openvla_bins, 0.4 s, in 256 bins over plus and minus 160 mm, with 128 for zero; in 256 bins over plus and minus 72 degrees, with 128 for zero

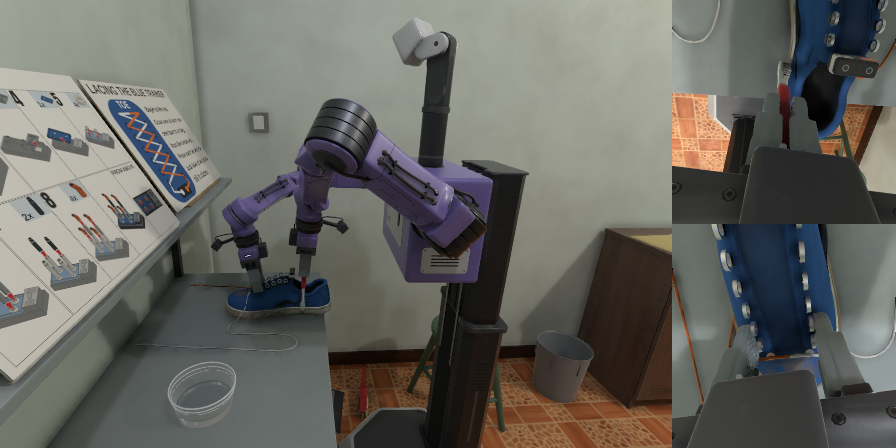R -221 168 1017, 16 93 33, 14 31 -94, 47. L -84 124 951, -12 91 40, -2 -41 91, 9. Base. Camera 567, 2 -95 -31

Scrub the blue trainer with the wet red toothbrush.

128 128 128 128 128 128 101 162 126 134 128 102 118 0 128 128 128
